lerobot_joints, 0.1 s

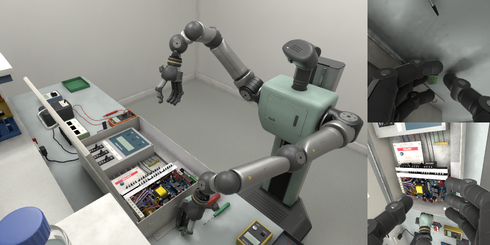R joints 157 38 -131 82 -80 39 -51, 587 -318 347, 39 10 -92, -92 4 -39, 42, tips 0 -30 145, 23 29 147, 0 29 147, -23 29 147. L joints 86 -5 -41 18 -74 -42 -29, 783 14 19, 33 -19 -92, 57 82 3, 21, tips 0 29 145, 23 7 134, 0 -10 147, -23 2 139. Torso joints 541. Camera 1138 431 874, -54 -62 -57, -75 66 -1
{"right_j1.pos": 156.9, "right_j2.pos": 37.5, "right_j3.pos": -130.9, "right_j4.pos": 82.4, "right_j5.pos": -80.2, "right_j6.pos": 38.9, "right_j7.pos": -50.9, "right_grip.pos": 33, "right_thumb_x.pos": 0.0, "right_thumb_y.pos": -30.2, "right_thumb_z.pos": 144.8, "right_index_x.pos": 23.0, "right_index_y.pos": 29.3, "right_index_z.pos": 146.6, "right_middle_x.pos": 0.0, "right_middle_y.pos": 29.1, "right_middle_z.pos": 146.6, "right_ring_x.pos": -23.0, "right_ring_y.pos": 28.9, "right_ring_z.pos": 146.7, "left_j1.pos": 86.2, "left_j2.pos": -5.0, "left_j3.pos": -41.4, "left_j4.pos": 18.2, "left_j5.pos": -73.6, "left_j6.pos": -41.9, "left_j7.pos": -29.0, "left_grip.pos": 17, "left_thumb_x.pos": 0.0, "left_thumb_y.pos": 28.6, "left_thumb_z.pos": 145.4, "left_index_x.pos": 23.0, "left_index_y.pos": 6.7, "left_index_z.pos": 134.5, "left_middle_x.pos": 0.0, "left_middle_y.pos": -10.0, "left_middle_z.pos": 147.1, "left_ring_x.pos": -23.0, "left_ring_y.pos": 2.3, "left_ring_z.pos": 139.2, "t1.pos": 541.2}

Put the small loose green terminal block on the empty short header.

{"right_j1.pos": 157.0, "right_j2.pos": 37.6, "right_j3.pos": -130.9, "right_j4.pos": 82.5, "right_j5.pos": -80.3, "right_j6.pos": 38.8, "right_j7.pos": -50.9, "right_grip.pos": 33, "right_thumb_x.pos": 0.0, "right_thumb_y.pos": -30.6, "right_thumb_z.pos": 144.9, "right_index_x.pos": 23.0, "right_index_y.pos": 29.2, "right_index_z.pos": 146.7, "right_middle_x.pos": 0.0, "right_middle_y.pos": 28.8, "right_middle_z.pos": 146.6, "right_ring_x.pos": -23.0, "right_ring_y.pos": 28.9, "right_ring_z.pos": 146.5, "left_j1.pos": 86.2, "left_j2.pos": -4.9, "left_j3.pos": -41.5, "left_j4.pos": 18.3, "left_j5.pos": -73.9, "left_j6.pos": -41.8, "left_j7.pos": -28.8, "left_grip.pos": 20, "left_thumb_x.pos": 0.0, "left_thumb_y.pos": 29.7, "left_thumb_z.pos": 145.4, "left_index_x.pos": 23.0, "left_index_y.pos": 6.9, "left_index_z.pos": 134.3, "left_middle_x.pos": 0.0, "left_middle_y.pos": -12.8, "left_middle_z.pos": 148.2, "left_ring_x.pos": -23.0, "left_ring_y.pos": 2.6, "left_ring_z.pos": 139.0, "t1.pos": 541.3}
